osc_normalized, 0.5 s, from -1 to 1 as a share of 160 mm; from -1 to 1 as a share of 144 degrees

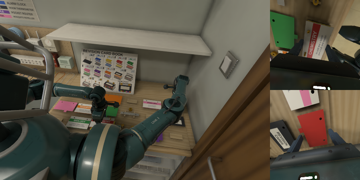R 561 -538 36, 0 0 -100, 100 -3 0, 88. L 342 -100 63, -1 0 -100, -100 2 1, 75. Base. Camera -96 -286 700, 76 3 -65, 9 -99 6

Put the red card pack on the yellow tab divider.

[0.002, -0.001, -0.052, 0.000, 0.004, 0.000, -0.32, 0.002, 0.001, -0.135, 0.000, 0.000, 0.000, -0.64, 0.000, 0.000, 0.000]
